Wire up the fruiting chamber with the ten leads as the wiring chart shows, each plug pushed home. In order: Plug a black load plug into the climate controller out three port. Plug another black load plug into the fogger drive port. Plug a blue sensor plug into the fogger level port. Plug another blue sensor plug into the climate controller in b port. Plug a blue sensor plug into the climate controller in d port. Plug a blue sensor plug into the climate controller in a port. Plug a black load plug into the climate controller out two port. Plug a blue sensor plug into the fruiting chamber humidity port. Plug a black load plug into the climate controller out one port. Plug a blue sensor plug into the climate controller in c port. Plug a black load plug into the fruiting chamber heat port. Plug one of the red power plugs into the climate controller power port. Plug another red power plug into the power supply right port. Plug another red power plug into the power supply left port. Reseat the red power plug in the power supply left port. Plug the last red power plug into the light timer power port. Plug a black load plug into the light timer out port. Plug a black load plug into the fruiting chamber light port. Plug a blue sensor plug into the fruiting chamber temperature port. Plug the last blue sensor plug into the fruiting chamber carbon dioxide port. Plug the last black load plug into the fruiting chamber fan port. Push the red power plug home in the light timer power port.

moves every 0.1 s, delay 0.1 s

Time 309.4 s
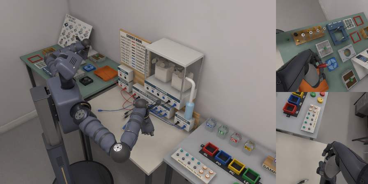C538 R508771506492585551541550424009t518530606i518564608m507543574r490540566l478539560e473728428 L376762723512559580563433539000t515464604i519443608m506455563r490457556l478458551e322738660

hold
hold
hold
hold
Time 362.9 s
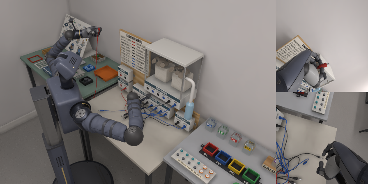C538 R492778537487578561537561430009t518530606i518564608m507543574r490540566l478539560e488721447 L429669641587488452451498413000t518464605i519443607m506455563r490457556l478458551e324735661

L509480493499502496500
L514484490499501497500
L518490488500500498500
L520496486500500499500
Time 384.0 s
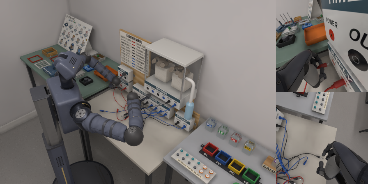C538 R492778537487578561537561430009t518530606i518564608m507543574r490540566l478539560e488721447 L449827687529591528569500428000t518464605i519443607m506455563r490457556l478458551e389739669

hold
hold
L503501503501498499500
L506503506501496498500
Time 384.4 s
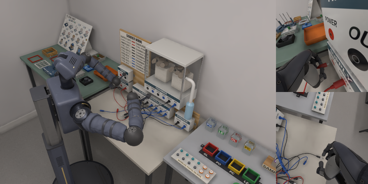C538 R492778537487578561537561430009t518530606i518564608m507543574r490540566l478539560e488721447 L449827687529591529570500428000t518464605i519443607m506455563r490457556l478458551e389739669

L506503505501497498500
L505501504
L504499503
L503499503501500499500
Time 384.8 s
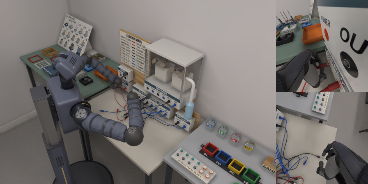C538 R492778537487578561537561430009t518530606i518564608m507543574r490540566l478539560e488721447 L451828689530590531572500431000t518464605i519443607m506455563r490457556l478458551e391740668

L503499503501501499500
L503499503501502499500
L502499502501501499500
Lt506476485
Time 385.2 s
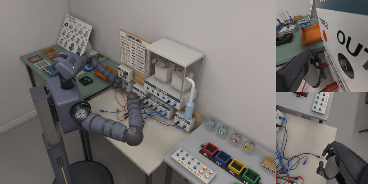C538 R492778537487578561537561430009t518530606i518564608m507543574r490540566l478539560e488721447 L452828690532589532571500430000t517464605i519443607m506455563r490457556l478458551e391740668

hold
hold
L504499503501501499500
L506500504501501498500
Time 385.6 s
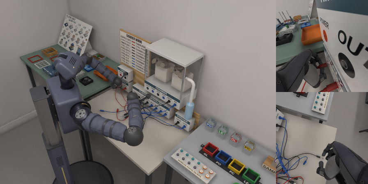C538 R492778537487578561537561430009t518530606i518564608m507543574r490540566l478539560e488721447 L452827690532589532571500430000t518464605i519443607m506455563r490457556l478458551e391740668

L507500505501501499500
L508499506500501500500
L509499506
L508499506
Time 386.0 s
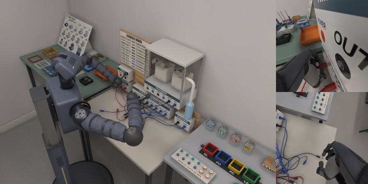C538 R492778537487578561538561430009t518530606i518564608m507543574r490540566l478539560e488721447 L453828691533589532570500429000t518464605i519443607m506455563r490457556l478458551e392741668

hold
L507499505
hold
Lt504475484i506524482
Lt503480489i504520487
L503499502t501493497i501508497
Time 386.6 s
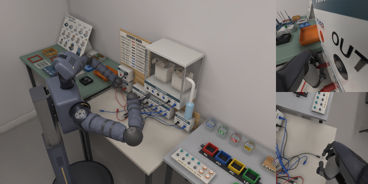C538 R492778537487578561538561430009t518530606i518564608m507543574r490540566l478539560e488721447 L453828691533589532570500429000t517464604i519443607m506455563r490457556l478458551e392741668

L499500500500500500500t501501500i500501500
L499501500t501502500i500499499
L499500499t500503500i500498499
L497494496t500504500i500497499
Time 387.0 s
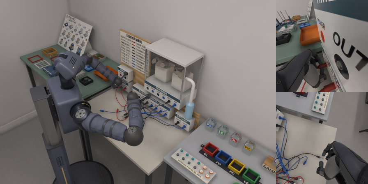C538 R493778537487578561537561430009t518530606i518564608m507543574r490540566l478539560e488721447 L453828691533588533570500429003t517466605i518441608m506455563r490457556l478458551e392741668

L493488492500499500500t500504500
L489483483500498500500t500501500
L487482472500496500500i499498500m500501504r500501502l500501501
R500500500 L488484461500492500500t500500501m500500506r500500504l501502505
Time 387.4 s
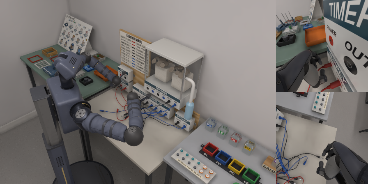C538 R492778537487578561537561430009t518530606i518564608m507543574r490540566l478539560e488721447 L450822686532589533572500431008t517470605i518438607m506455563r490457556l478458551e389738669

L492487451500490500500m500500506r500501504l501503505
L498492445501487500500i500499501m500500506r500502507l500501504e529504490
L502496443501485500500m500501505l500500503e538506485
L505499442500484500500t500500501m500501504r500501504l500500503e547501478
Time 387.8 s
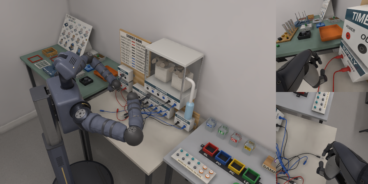C538 R492778537487578561537561430009t518530606i518564608m507543574r490540566l478539560e489721447 L447817665527588539582500443009t517470606i518436608m506456571r490459563l478460556e395738667

L507501441500483500500r500500502e553494471
L508500442501483500500e552491467
Re499497499 L508500442501483500500r500500501l501500501e547494464
L507503442500483500500e541502463
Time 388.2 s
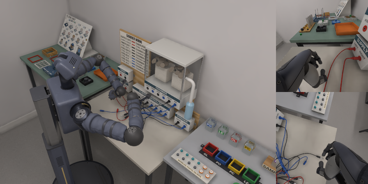C538 R492778537487578561537561430009t518530606i518564608m507543574r490540566l478539560e489721447 L449817640517587546594500465009t517470607i518436608m506457574r490460566l478460559e416737656

Re500499499 L507506443500483500500e536503461
L505511449500485500500e531507464
L504514458500488500500e523512469
L503513469500491500500e513513480
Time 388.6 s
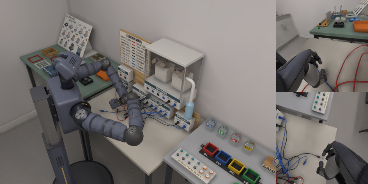C538 R492778537487578561537561430009t518530606i518564608m507543574r490540566l478539560e488721447 L451820617506587550599500488009t517470607i518436608m506457574r490460566l479460559e432738640

L501512479500494499500
L500507489
L500502497
hold
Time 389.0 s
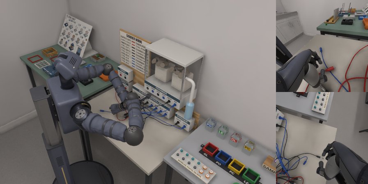C538 R492778537487578561537561430009t518530606i518564608m507543574r490540566l478539560e488721447 L452824609503586550600499495009t517470607i518436608m506457574r490460566l479460559e436743633

hold
L500505509i500501499
L500510519500501501500t500499500i500501500
L500514525
L501516524499502500500
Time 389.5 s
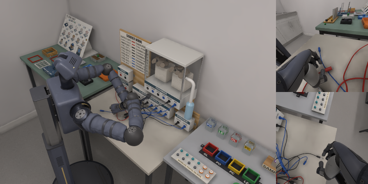C538 R492778537487578561537561430009t518530606i518564608m507543574r490540566l478539560e488721447 L452826613503586550600500494008t517470607i518436608m507457574r490460566l479460559e435744635

L501517518
L500517510
L500515504
L500510500
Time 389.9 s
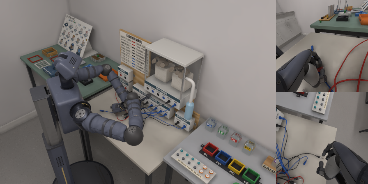C538 R492778537487578561537561430009t518530606i518564608m507543574r490540566l478539560e488721447 L452833621503587549600500493007t517469607i518437608m507457574r490460566l479460559e433747637

L499505497m500499501
L500503494m499499503
L500503493
L500503493m499500503
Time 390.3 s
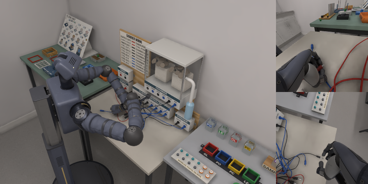C538 R492778537487578561537561430009t518530606i518564608m507543574r490540566l478539560e488720447 L452836620504587549600500493007t517469607i518437608m507457571r490460566l479460559e433749636

L500501492m500500503
L500501492
L499501494t499500499
L499502497
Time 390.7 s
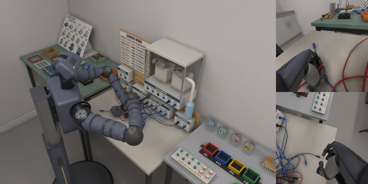C538 R492778537487578561537561430009t518530606i518564608m507543574r490540566l478539560e488721447 L452836617504587549600500493008t519469607i518437608m506456575r490460566l479460559e434750635

Lt498500499
Lm500501500
Lt498499500
Lt498499500
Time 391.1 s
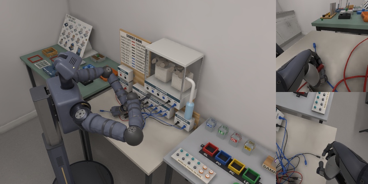C538 R492778537487578561537561430009t518530606i518564608m507543574r490540566l478539560e488720447 L452836617504587549600500493008t518470606i518437608m506456575r490460566l479460559e434750634

Li499500500
hold
L500501499t497499499
L500497499m500500499
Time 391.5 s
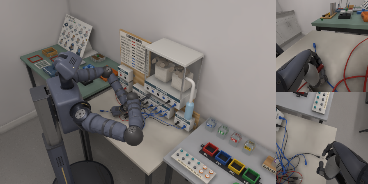C538 R492778537487578561537561430009t518530606i518564608m507543574r490540566l478539560e488721447 L452836617504587549600500493008t518470606i518437607m506457575r490460566l479460559e434750634

L500492499t497498499
L500489500
L500490499t500499500
L502494493t502501501
